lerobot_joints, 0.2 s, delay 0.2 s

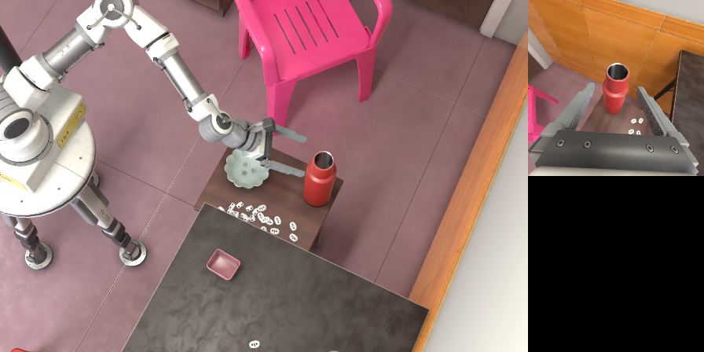R joints 113 -65 112 102 -48 -43 -89, 660 260 268, 76 31 -58, 38 -93 0, 80. Torso joints 162. Camera 894 -408 1943, -16 32 -93, 90 45 0
{"j1.pos": 113.1, "j2.pos": -65.2, "j3.pos": 111.5, "j4.pos": 102.3, "j5.pos": -48.0, "j6.pos": -42.5, "j7.pos": -88.9, "grip.pos": 100, "t1.pos": 162.5}

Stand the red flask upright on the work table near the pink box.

{"j1.pos": 114.0, "j2.pos": -66.1, "j3.pos": 112.0, "j4.pos": 100.7, "j5.pos": -47.8, "j6.pos": -42.3, "j7.pos": -88.5, "grip.pos": 100, "t1.pos": 162.5}
